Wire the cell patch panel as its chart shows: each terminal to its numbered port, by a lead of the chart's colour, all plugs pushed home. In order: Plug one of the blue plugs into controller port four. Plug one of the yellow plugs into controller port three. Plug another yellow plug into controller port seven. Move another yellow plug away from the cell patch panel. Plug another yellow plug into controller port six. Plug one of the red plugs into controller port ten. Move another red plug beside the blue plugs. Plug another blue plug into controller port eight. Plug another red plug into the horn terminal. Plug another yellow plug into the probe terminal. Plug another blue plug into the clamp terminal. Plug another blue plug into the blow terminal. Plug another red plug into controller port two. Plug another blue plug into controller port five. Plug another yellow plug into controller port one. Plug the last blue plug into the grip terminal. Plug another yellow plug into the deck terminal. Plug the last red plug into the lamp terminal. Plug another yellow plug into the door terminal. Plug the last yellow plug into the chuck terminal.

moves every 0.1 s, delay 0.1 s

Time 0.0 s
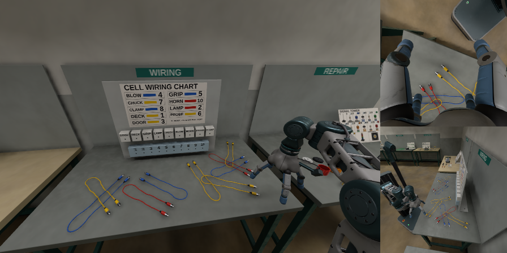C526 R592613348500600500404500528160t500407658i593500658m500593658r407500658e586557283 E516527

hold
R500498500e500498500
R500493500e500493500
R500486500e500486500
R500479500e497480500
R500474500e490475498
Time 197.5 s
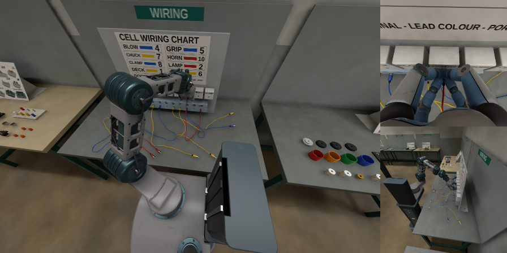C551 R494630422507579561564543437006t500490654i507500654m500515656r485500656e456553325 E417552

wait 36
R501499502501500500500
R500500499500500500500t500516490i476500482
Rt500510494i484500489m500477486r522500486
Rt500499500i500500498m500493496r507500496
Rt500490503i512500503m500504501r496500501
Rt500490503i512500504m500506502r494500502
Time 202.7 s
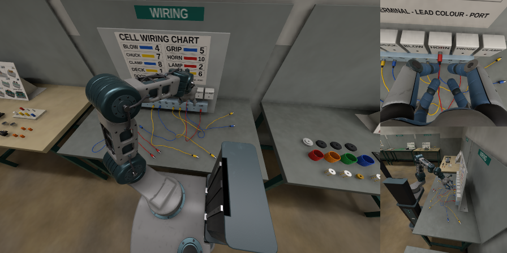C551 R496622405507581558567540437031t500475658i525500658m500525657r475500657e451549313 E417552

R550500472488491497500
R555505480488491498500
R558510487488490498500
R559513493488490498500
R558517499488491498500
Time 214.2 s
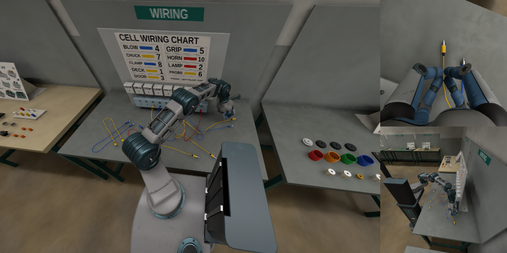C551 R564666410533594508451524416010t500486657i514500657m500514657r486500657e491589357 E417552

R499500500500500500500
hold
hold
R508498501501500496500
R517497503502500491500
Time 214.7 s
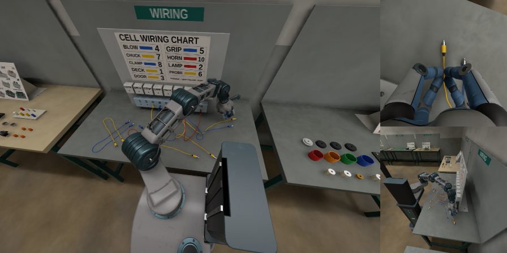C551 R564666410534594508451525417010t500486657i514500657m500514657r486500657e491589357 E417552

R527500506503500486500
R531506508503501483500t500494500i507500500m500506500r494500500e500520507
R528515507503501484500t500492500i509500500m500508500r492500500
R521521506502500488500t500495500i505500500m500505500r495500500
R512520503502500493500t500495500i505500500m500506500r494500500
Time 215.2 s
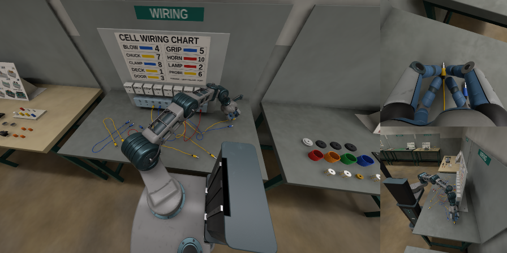C551 R578669413555583511457540419021t500479657i520500657m500520657r480500657e491596359 E417552

R505516501t500501500i499500500m500499500r501500500
R500512499t500505498i493500497m500493497r507500497
R499509500500500499500t500502500i498500500m500498500r502500500
R500506500t500506497i489500495m500490495r511500495
Rt500512494i481500490m500482490r519500490
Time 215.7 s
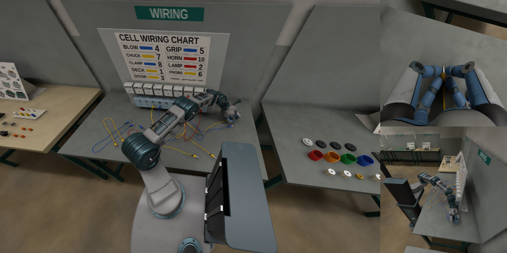C551 R581676414559580512459543419018t500481657i518500656m500518656r482500656e492602360 E417552

Rt500498501i503500501m500503502r496500502
Rt500498504i504500505m500506503
R500501500r495500502
Rt500503501i500500502
Rt500502499i498500499m500496499r503500500
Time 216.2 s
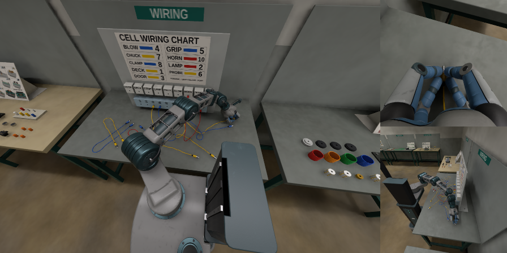C551 R581676414559580512459543419017t500484658i514500657m500520657r482500656e492602360 E417552

Rt500509495i486500492m500484493r514500494
Rt500516490i475500484m500472485r525500486
Rt500520488i471500479m500466478r532500479
Rt500517489
Ri475500481m500470479r530500479
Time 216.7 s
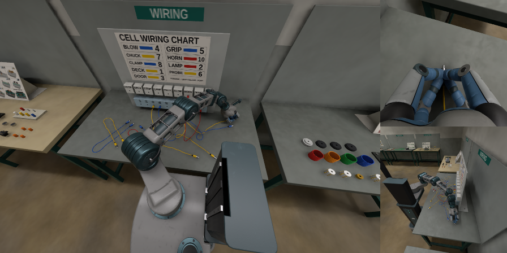C551 R581676414559580512459543419005t500490654i507500654m500515656r486500656e492602360 E417552

R500501500
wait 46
R500497500
R500492500
R500482500
R499475500500499500500
R494467498499496501500
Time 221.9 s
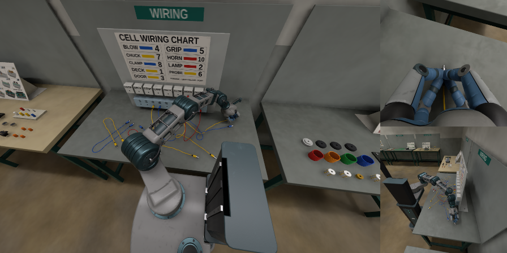C551 R580673413559580512459543419005t500490654i507500654m500515656r486500656e492600360 E417552

R487461495498492503500
R475458492498487504500
R465459490498482505500
R458462489498479505500
R455466488498478504500
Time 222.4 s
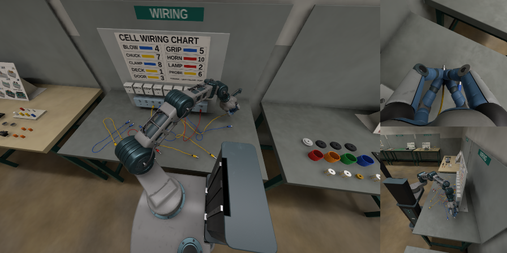C551 R571654411552583521473539412005t500490654i507500654m500515656r486500656e485585351 E417552

R453471488499477504500
R452473489499477503500
R452475489500476503500
R451478491501476502500
R450480492502475501500
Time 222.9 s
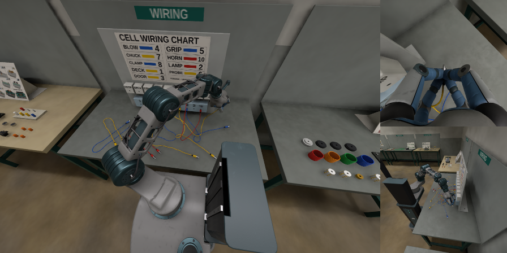C551 R546638406536585537509537407005t500490654i507500654m500515656r486500656e472570332 E417552

R449482495503475500500
R450485498505475499500
R451489502506475499500e487484481
R458496508506477498500e492489491
R467502515505481498500
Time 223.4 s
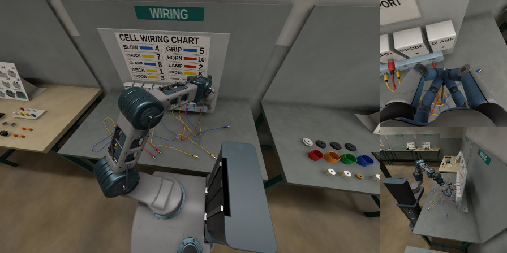C551 R520629405518581555548542423005t500490654i507500654m500515656r486500656e462559317 E417552

R480506517503488499500
R491507515502494500500
R498505510501497500500
hold
R500500500
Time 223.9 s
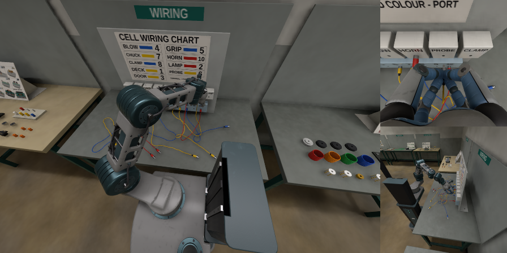C551 R510631411508578562563544436005t500490654i507500654m500515656r486500656e462560318 E417552

hold
hold
hold
hold
R501500506
R501499512501501500500
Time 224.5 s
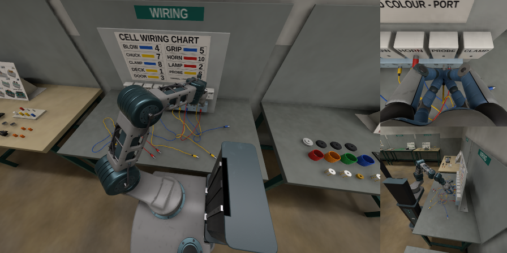C551 R510631412508578562563544436005t500490654i507500654m500515656r486500656e463560318 E417552

R501500513
R501500509
R501499507
R501499506
R501498505
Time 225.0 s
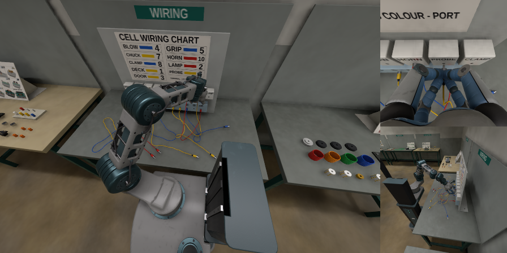C551 R511631417508578563562545436005t500490654i507500654m500515656r486500656e464561322 E417552

R501496505
R501496507
R501497508
R501497509
R501497509
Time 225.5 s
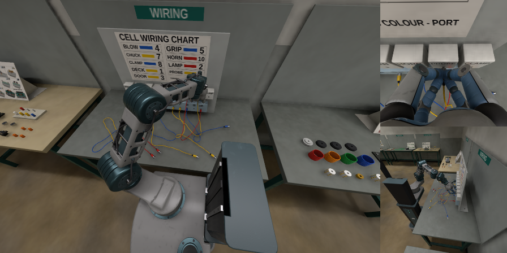C551 R511630419508578562562544436005t500490654i507500654m500515656r485500656e464562324 E417552

R501498508
R500499506
hold
hold
hold
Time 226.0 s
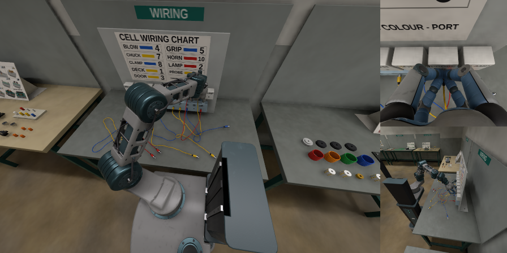C551 R511630420508578562562544435006t500490654i507500654m500515656r485500656e465562325 E417552

hold
hold
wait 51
R500499502
R500499500500500500500r530500479
R500499499t500510494i484500489m500477486r523500486
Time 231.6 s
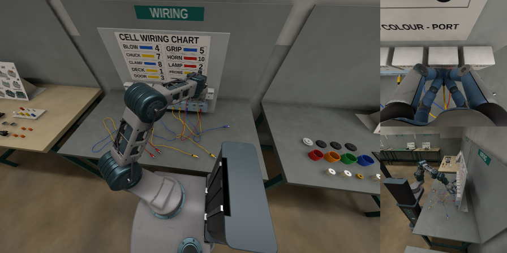C551 R511630420508578562562544435006t500490654i507500654m500515656r485500656e465562325 E417552

Rt500499500i500500499m500493496r507500496
Rt500491503i512500503m500504501r496500501
Rt500491503i512500504m500506502r494500502
Rt500493502m500506502r494500502
R500500499t500493500i508500501m500507501r491500501
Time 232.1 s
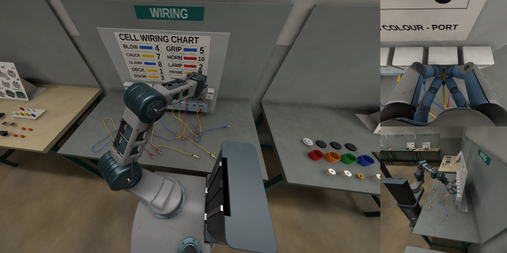C551 R511629419508578562562544435017t500483657i517500657m500519657r482500657e464562325 E417552

R499494496t500493501r492500501
R499488490t500492501i506500500r495500500
R500484483499502501500r499500500
R503483478498506502500t500499500r501500499
R512489472494515506500t500502500
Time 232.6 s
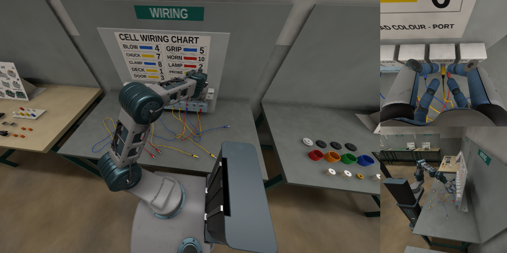C551 R511624414509579561560544434032t500473658i525500657m500524657r474500658e463559321 E417552

R522497468491523509500t500506500i495500500m500495500r507500500
R529509471489527510500t500511500i489500500r511500500
R532519476489529509500t500506500m500495500r507500500
R533527482490530508500t500506500i495500500m500495500r505500500
R533531485491531506500i498500500m500495500
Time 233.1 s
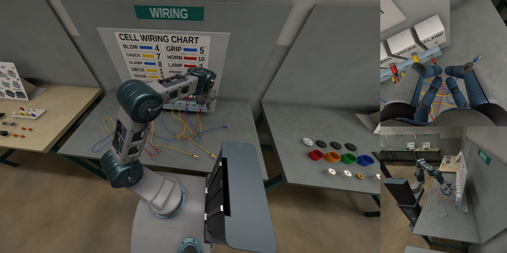C551 R524628399519589542519538410017t500483658i516500657m500519657r483500657e463557320 E417552

R532536488492531504500t500506497i492500496m500492496r509500496e513518522
R531540490493530502500t500501500i499500500m500498500r501500500
R529544491494528500500
R528547493495526498500
R522547495496522498500
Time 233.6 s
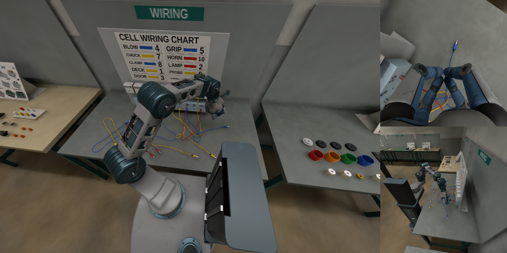C551 R541648393528594518468527409010t500486658i514500657m500515657r486500657e471566332 E417552

R516542497497516498500
R509533499498510498500
R504523500499505498500
R501512500500502499500
hold
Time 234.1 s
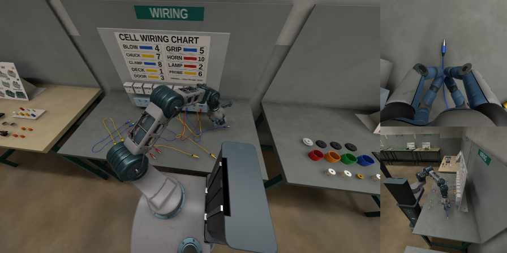C551 R547665391533594507450524417010t500486658i514500657m500515658r486500657e477575342 E417552

hold
hold
R507497502501501495500
R516496504502502490500
R525500507502502486500
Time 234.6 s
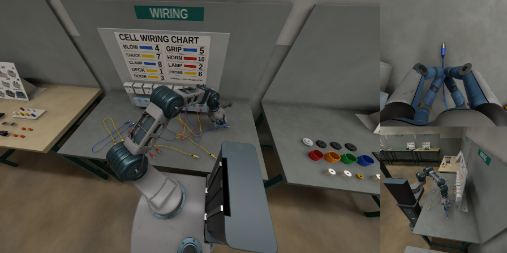C551 R549665392538592508450527418010t500486658i514500657m500515658r486500657e476576342 E417552

R531507508503502484500t500494499i506500500m500505500r494500500
R529516507503502485500t500492499i508500500m500508500r492500500
R522520505503502487500t500495500i505500500m500505500r495500500
R512519503t500495500i506500500m500506500r494500500
R504516501t500499500i499500500m500499500r501500500
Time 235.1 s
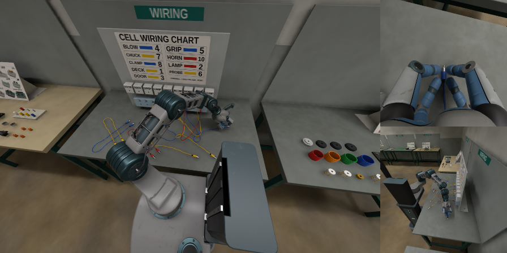C551 R562671395558581510455542421023t500479657i521500657m500521658r479500657e478584346 E417552

R501512500500500499500t500504498i493500497m500492497r507500497
R499509500t500503500i498500500m500498500r502500500
R499505500t500507497i489500495m500489495r511500495
Rt500514493i479500488m500479488r521500488
Rt500516491i476500485m500476485r525500485
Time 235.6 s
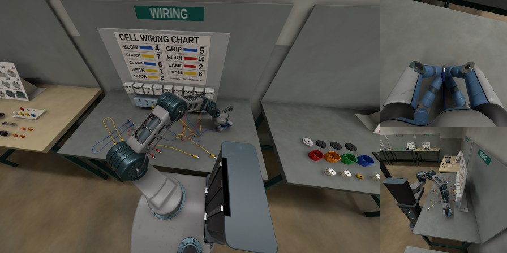C551 R563676395559580510456542421012t500484655i513500654m500515655r484500655e479587348 E417552

Rt500497504i505500505m500505502r495500502
R500501500
Rt500497504i506500506
R500502500t500499500i504500502m500502501r497500501
Rt500505497i493500496m500492497r508500497
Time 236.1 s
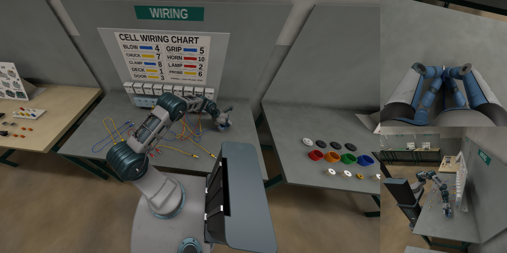C551 R563676395559580510456543421014t500484657i514500657m500518656r481500656e479587348 E417552

Rt500513493i481500488m500481490r520500490
Rt500519488i471500480m500471481r530500481
Rt500517489i474500481m500470480r530500480
hold
hold
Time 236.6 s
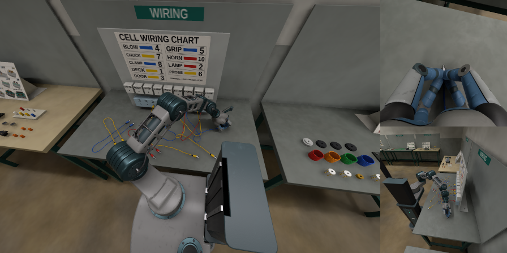C551 R563676395559580510456542421006t500490654i507500653m500515655r485500655e479587348 E417552

hold
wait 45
R500496500
R499491500
R499483500
R499476500500499500500
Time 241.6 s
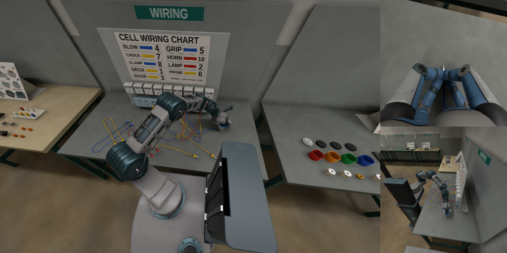C551 R562674395559580510456542421006t500490654i507500653m500515656r485500655e478586348 E417552

R497467500499496501500
R492460499498490503500
R484457499498484505500
R478456498498478506500
R474459499498475505500
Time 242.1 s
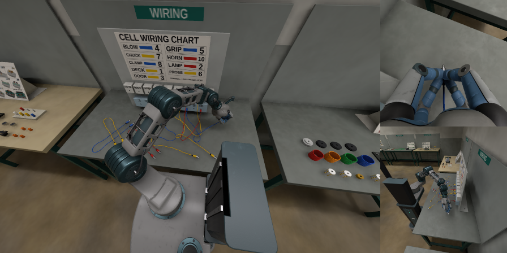C551 R557655395553583518468539414006t500490654i507500653m500515656r485500655e475575341 E417552

R473463500499473504500e489478469
R472467501500472504500
R472470502501471503500
R472473503502471501500
R471477506503471500500
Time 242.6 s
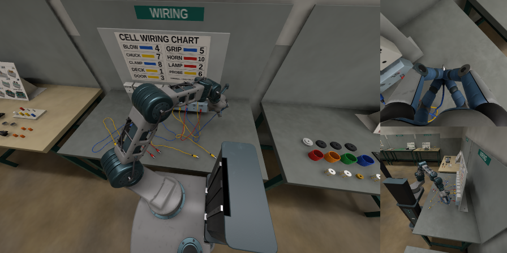C551 R543637397535585539511538408006t500490654i507500653m500515656r485500655e469563325 E417552

R471480509505471499500
R473484513506472498500
R478491518506475497500
R484499521506479497500
R491505521505486498500
